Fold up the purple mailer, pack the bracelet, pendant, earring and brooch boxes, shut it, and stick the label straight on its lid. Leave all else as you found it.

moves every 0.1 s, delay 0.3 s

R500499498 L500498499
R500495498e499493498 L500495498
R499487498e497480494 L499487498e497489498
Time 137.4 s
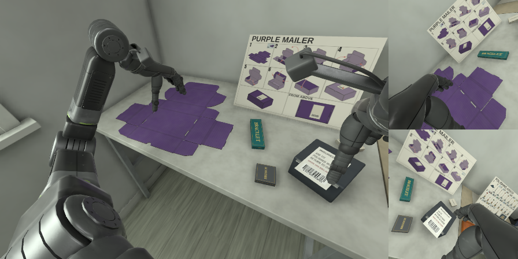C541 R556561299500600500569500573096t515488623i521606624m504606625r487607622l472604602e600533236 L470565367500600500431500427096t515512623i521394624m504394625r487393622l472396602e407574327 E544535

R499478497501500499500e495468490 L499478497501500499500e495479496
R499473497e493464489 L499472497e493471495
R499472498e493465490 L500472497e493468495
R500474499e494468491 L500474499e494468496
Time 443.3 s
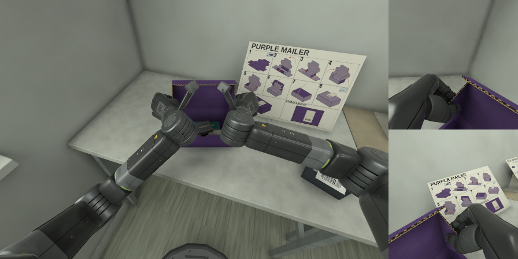C548 R534594372476553581588476542000t517540623i520555627m504549625r487547622l472549609e595583293 L478594371522554581589523460000t517459624i520444627m503450626r489455620l472451610e433615285 E503544

R494513489511496498500e502517488 L505513489511504502500e484506486
R495513490511495497500e502520486 L504514490511505503500
R496514491511495496500t498527487m501495498 L504514490511506504500
R496515491510494495500 L504515491511506505500
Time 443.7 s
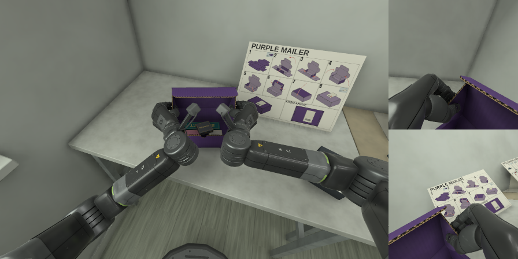C548 R534598368476539589587467538000t517540623i520556627m503548624r487547622l472549609e596588290 L479598367521541589588532464000t517459624i520443627m504449626r489455620l472451610e427618279 E503544

R496515492510493494500 L503515492511507506500t494473485
R496515493509493493500 L503515493509507507500
R496514494507494493500 L503515494507506508500
R495510496504496495500t497527486 L504511495504504506500
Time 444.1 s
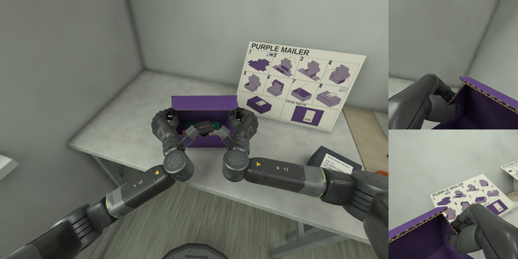C548 R534602365474526593583457535000t517540623i520556627m503548624r487547622l472549609e598593285 L478602364523526594585542467000t517459624i521443627m504449626r489455620l472451610e421620274 E503544

R495506498
Lt492472485m500501500
Rt495527487m501497498
hold
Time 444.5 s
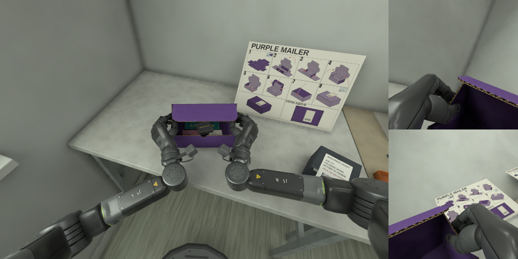C548 R534605363472518594579448533000t518539623i520556627m503547624r487547622l472549609e598595283 L478606363525519595580552469000t517460624i521443627m504451625r489455620l472451610e418620272 E503544

Rt497514494i500486495m501498499
R496502499t500500499i500499500m500499500
R496501499t500499500i500501500m500501500r500501500l500501500
R496499500t499498500i499500499r500502500l500502500
R497498501t499498500i500501499m499502499r500503500l500503500
R498498501t499498500i500505501m499503500r500504500l500504500 L503503499
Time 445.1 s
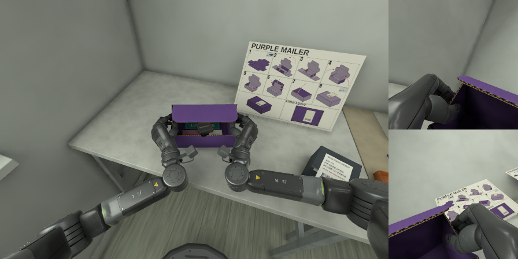C548 R534606363472518594578448534000t519539623i521559628m504548625r487547622l472549609e599595283 L478606363525518595580551469000t517460624i521443627m504451626r489455620l472451610e418620272 E503544

R498498501t498492500i500510499m499511500r500514501l499513500
R498497501t497484500i501514496m500514500r500517500l500517500 Lt491472485m500501499
R500496495t497482501i501517495m501516501r500519500l500520500
R503495486t498482500i501520495m501517501r500517499l500515500
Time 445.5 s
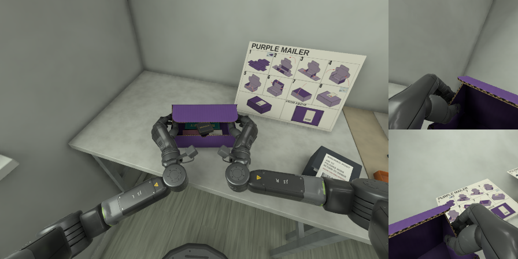C548 R534605363471519594578448535006t518535624i520561628m503551624r487552622l473554609e599595283 L478606363525518595580551469000t517460624i521443627m504451626r489455620l472451610e418620272 E503544

R507494478t499483500i501515500m501517501r500518500l500517500e512496492
R509493474t500490500i500506502m500516500l501511500e514495491 L502503499
R508492476498500499500t500497500r500507500
R506494481495499498500i500498501l500503500
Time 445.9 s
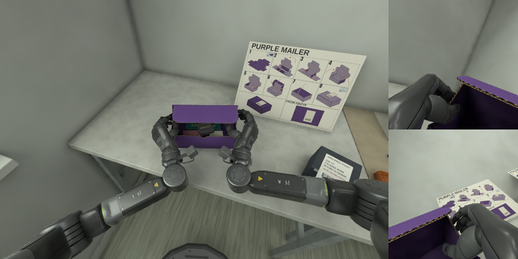C548 R534604359471519594577447535049t515514624i521583623m504572625r487576622l472577609e602594281 L478606362526518595580551468000t517460624i521444627m504451625r489455620l472451610e418620272 E503544

R505494488491499497500
R503495495487498495500
R502494500484498494500
R502494502483498493500e508481505
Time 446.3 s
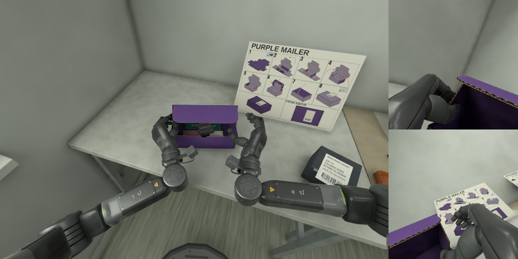C548 R537602350470525592576448538062t515508624i521586625m504585625r487585622l473587609e607591278 L478606363526519595580551468000t517460624i521444627m504451625r489455620l472451610e418620272 E503544

R501495502482497493500e507480506
R501495502482497493500e506480506
R501495502482497494500e504482507
R501495502482498494500e502482509 Li497531485m500499500
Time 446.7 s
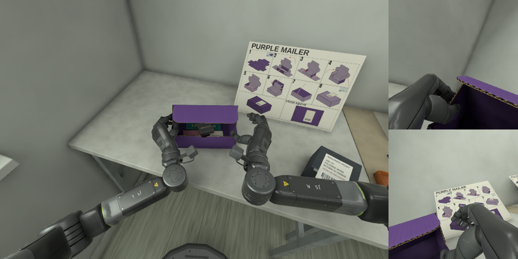C548 R538601350471547583570452552062t515508624i521585625m504585625r487585622l473588609e611584279 L478606363526519595580551468000t517460624i521444627m504451625r489455620l472451610e418620272 E503544

R502496502482498493500
R501495502482497493500 Lt492473486i497530486m501508495
R501495502482497493500
R500494502482497493500 Lt491472486m500505497
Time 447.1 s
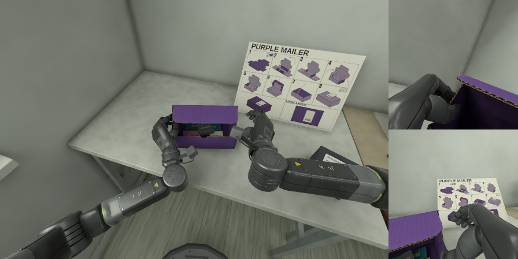C548 R539600350474570567564461566062t515508624i521585625m504585625r487585622l473588609e612577283 L478606363526519595580551468000t517460624i521444627m504451625r489455620l472451610e418620272 E503544

R500492502483496493500
R500488501484494492500e496478511
R500484500485493492500
R499480498485491492500 Lt491471485m500502499
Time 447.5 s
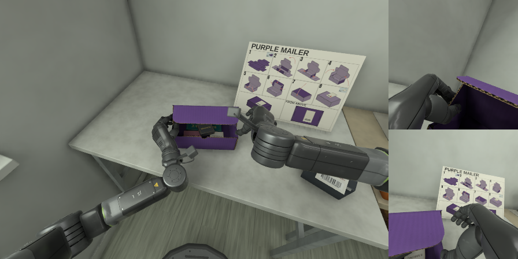C548 R540599350479587546557473577062t515508624i521585625m504585625r487585622l473588609e610571287 L478606363526519595580551468000t518461624i522445627m505453624r489455620l472451610e418620272 E503544

R498476497486490491500
R498472497488488491500
R495471497489487492500
R491472498490486492500
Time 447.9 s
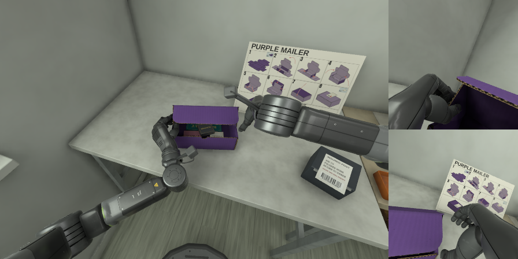C548 R540592349486596523546485588062t515508624i521585625m504585625r487585622l473588609e609561291 L479606363526519595580551468000t518461624i522445627m504454623r489455620l472451610e418620272 E503544

R483477501492485493500
R475483506494483494500e481483515
R464490511495482496500
R455497515497483498500
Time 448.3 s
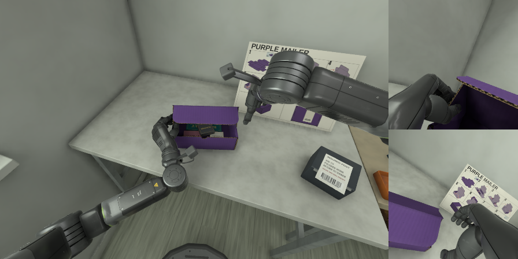C548 R537581348495600506526495596062t515508624i521585625m504585625r487585622l473588609e604553295 L478606363526519595580551468000t518461624i522445627m504454623r489455620l472451610e418620272 E503544

R451503517499484499500
R453506517501485500500
R460506515501487500500
R470504511501490500500e478500509
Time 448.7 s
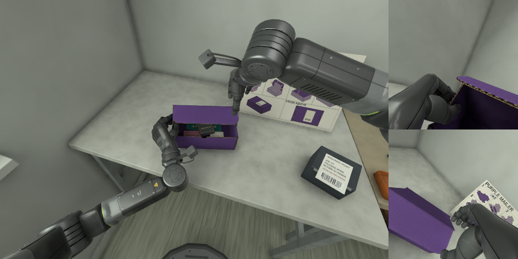C548 R522578353500600499502501600062t515508624i521585625m504585625r487585622l473588609e592550303 L479606362526519595580551468000t518461624i522445627m504454623r489455620l472451610e418620272 E503544

R480502507501494501500e487499505 Lt490470485m500501500
R492500503
hold
R501499499500500500500
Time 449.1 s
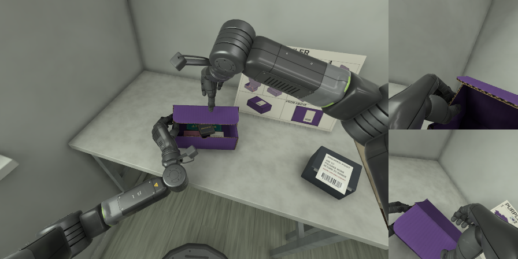C548 R507580358501600500484501599062t515508624i521585625m504585625r487585622l473588609e582550307 L479606362526519595580551468000t518461624i522445627m504454623r489455620l472451610e418620272 E503544

hold
hold
hold
hold
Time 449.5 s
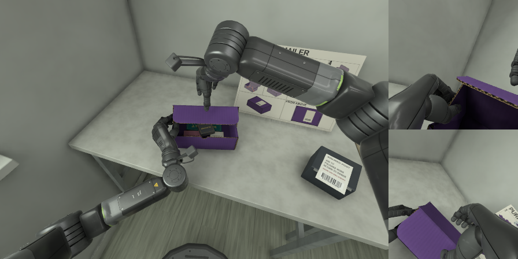C548 R505580359500600500483500599062t515508624i521585625m504585625r487585622l473588609e582550308 L479606362526519595580551468000t518461624i522445627m504454624r489455620l472451610e418620272 E503544

R501500500
hold
R501499500
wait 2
R502506497500501500500
R502512495500502500500
R502516495500503500500
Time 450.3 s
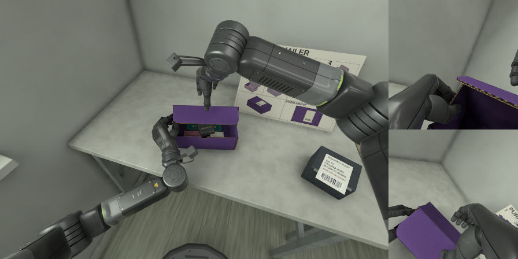C548 R505581359500600500483500599062t515508624i521585625m504585625r487585622l473588609e582550308 L479606362526519595580551468000t518461624i522445627m504454624r489455620l472451610e418620272 E503544

R502516495501503500500
R502516496503503500500
R502514498506502500500
R501514500510500500500
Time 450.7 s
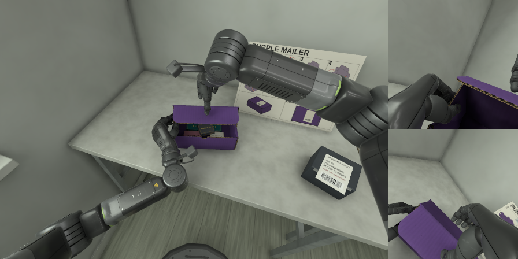C548 R506586358500600500486500599062t515508624i521585625m504585625r487585622l473588609e583554307 L479606362526519595580551468000t518461624i522445627m504454624r489455620l472451610e418620272 E503544

R501512501513500499500
R501510503512500499500
R500510504509500500500
R500509505503500500500
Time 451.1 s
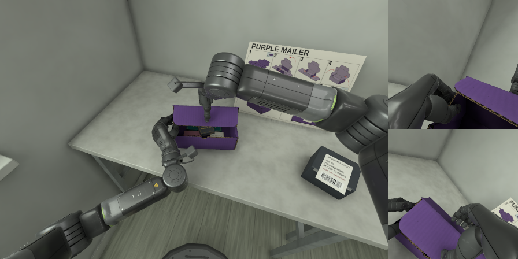C548 R507592358500599511488489599062t515508624i521585625m504585625r487585622l473588609e585558306 L479606362526519595580551468000t518461624i522445627m504454624r489455620l472451610e418620272 E503544

R501509504498500500500
R500506503497500500500e498498501
hold
hold
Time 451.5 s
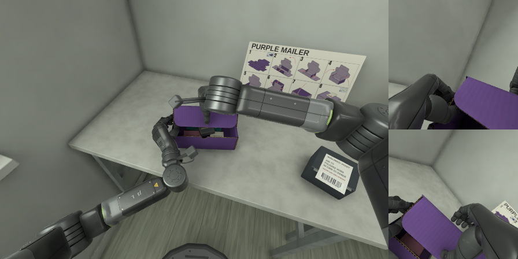C548 R507595360501598520488481597062t515508624i521585625m504585625r487585622l473588609e586561306 L479606362526519595579551468000t518461624i522445627m504454624r489455620l472451610e418620272 E503544

hold
Rt501502500 L501501499t495484494i498516494m500500499
Rt501502501 L501500499t500501500i500501500m500501500
Rt501503501 L501500500i500499500m500499500r500499500l500499500
L501499500t500501500i501499500m500498500r500498500l500498500
Ri500499500 L501497500t499501500i500498500m500497500r500497500l500497500
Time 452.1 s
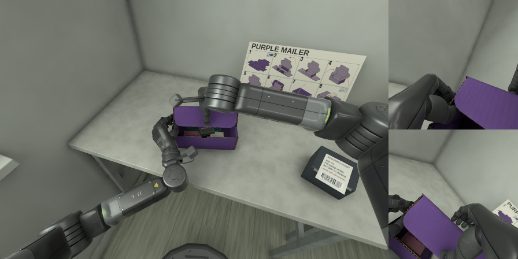C548 R507596360501598518488483598063t515507624i521586625m504585625r487585622l473588609e585560306 L479606362526519595579551468000t518462625i521445627m504453624r489455620l472451610e418620272 E503544

Ri500497500m500499500r500496500l500496500 Lt499502500i500498500m500497501r500496500l500496500
Rt500507500i500495500m500498500r500494500l500494500 L500497499t498508499i500493498m500488501r500487501l500490500
L500497497t498512500i500486499m500489500r499483502l499483500
L497495490t498508500i500489498m500488501l500488500
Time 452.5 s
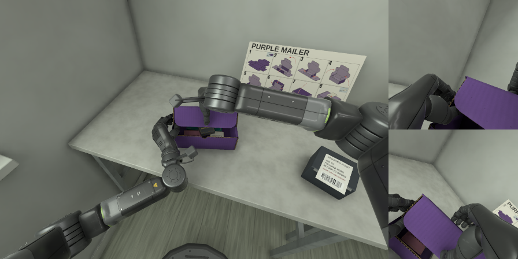C548 R507596360501598517488483598063t515507625i521586625m504585625r487585622l473588609e585560306 L479606362527520594579552466003t518464625i521441627m504451624r489453619l473449609e418620272 E503544

Ri500495500m500498500r500499500l500499500 L495494482t498502500i500497499m500491501r499491501l500493500
Rr500499500 L493493476i500503500l500497500e487500490
Rt500504500i500496500m500499500 L492493474i500503500e485499489
Rt500503500i500497500 L488494477498501502500
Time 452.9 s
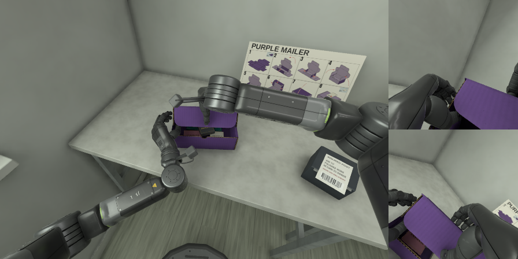C548 R507596360501598517488483598060t515509625i521585625m504584625r487580622l473582609e585560306 L478605360527520594578552466026t516474625i521430625m504437625r488436621l472433610e416620270 E503544

Rt500502500i500498500m500501500 L484496483496501505500
Rt500501500 L478499493493502509500
L474500500490503512500
Rt500501500 L476500504489503513500
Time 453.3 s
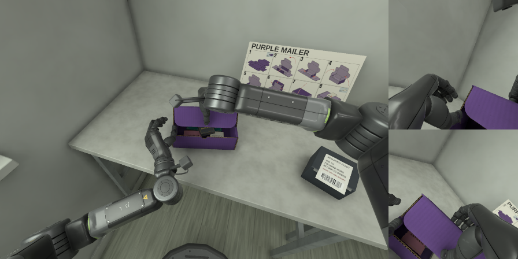C548 R507597360501598518488483598060t515508625i521585625m504583625r487579622l473581609e585560306 L474603350528523593577553464025t515473624i521433625m504433625r487433622l472431610e408619265 E503544

L479499506489501514500e477481506
Rt501502500 L484498508490500516500e484483511
Rm500499500 L488496510491499517500e491486513
L491496510492498517500e496489513
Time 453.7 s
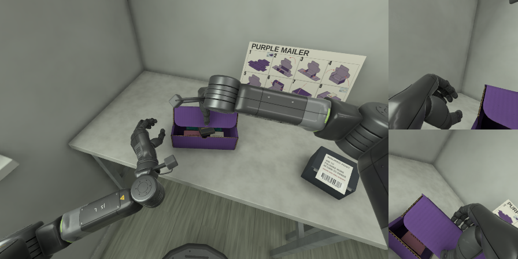C548 R507597360501598518488483598062t514507625i521585625m504584625r487579622l473581609e586560306 L464604350525540588566559454025t515473624i521433625m504433625r487433622l472431610e397612265 E503544

L492496510492498517500
L491497510492498517500
L491497510492499517500
Rt500502500i500498500 L492497510492499517500
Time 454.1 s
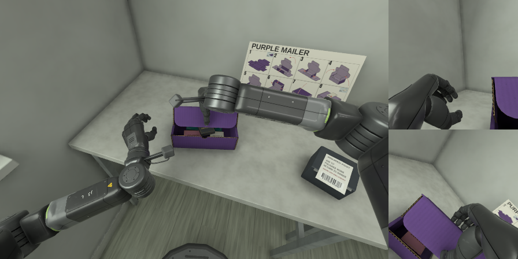C548 R507597360501598517488483598062t515507625i521585625m504584625r487579622l473581609e586560306 L459603354512556582552567447025t515473624i521433625m504433625r487433622l472431610e394607270 E503544

L492497510492498517500
L493497509492498516500
L493497508493499515500e500489514
L495498506495499512500
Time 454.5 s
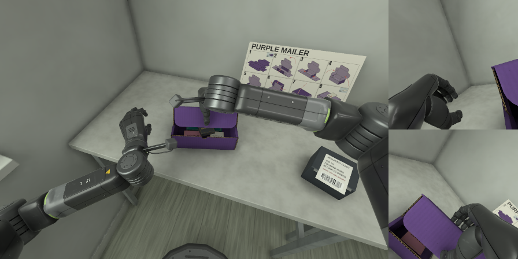C548 R507597360501598517488483598062t515507625i521585625m504584625r487579622l473581609e586560306 L454603359495566575536571439025t515473624i521433625m504433625r487433622l472431610e394603276 E503544

Rt500502500i500499500 L496498504496499508500
R501499499 L499498502498500504500
hold
L500499499
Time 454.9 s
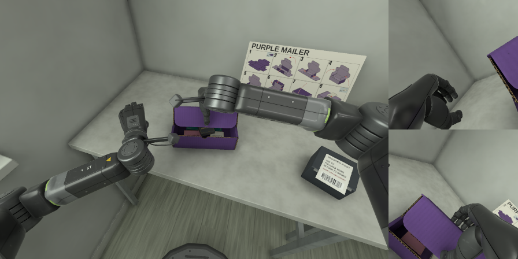C548 R507596360501598517488483598062t515507625i521585625m504583625r487579622l473581609e586560306 L451603362481571568523571433025t515473624i521433625m504433625r487433622l472431610e394599280 E503544

Rt500502500m500501500
hold
hold
hold
L502499499
